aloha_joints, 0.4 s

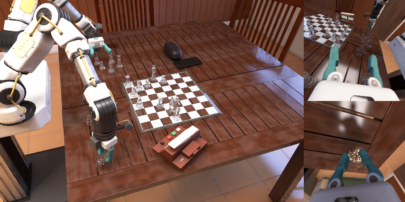R joints -20 44 -64 120 -135 -50 -99, 328 -392 792, -10 -5 -99, 47 -88 0, 24. L joints 58 40 35 117 -127 -71 -141, 412 152 881, 14 -96 -24, -99 -16 5, 72. Torso joints 530. Camera 318 -922 1449, 24 73 -64, 95 -31 0
[1.007, 0.693, 0.613, 2.050, -2.220, -1.238, -2.455, 1.00, -0.350, 0.764, -1.121, 2.103, -2.353, -0.878, -1.727, 0.33, 0.530]

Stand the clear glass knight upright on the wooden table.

[1.007, 0.692, 0.613, 2.050, -2.220, -1.237, -2.455, 1.00, -0.116, 0.539, -1.023, 2.203, -2.171, -0.866, -2.088, 0.00, 0.530]
